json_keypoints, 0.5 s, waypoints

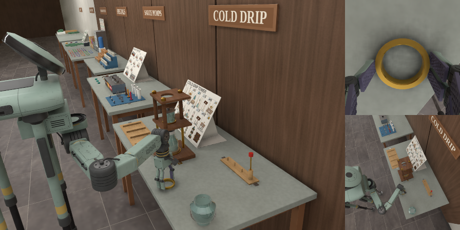R 597 -165 23, 3 -5 -100, -86 -50 0, 78. Base. Camera 212 -1287 854, 34 86 -38, 92 -39 -7
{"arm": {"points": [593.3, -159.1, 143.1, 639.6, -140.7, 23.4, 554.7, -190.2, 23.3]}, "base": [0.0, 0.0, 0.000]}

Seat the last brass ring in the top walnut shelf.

{"arm": {"points": [593.3, -159.0, 169.9, 635.4, -143.2, 50.2, 559.0, -187.7, 50.1]}, "base": [0.0, -0.1, 0.000]}
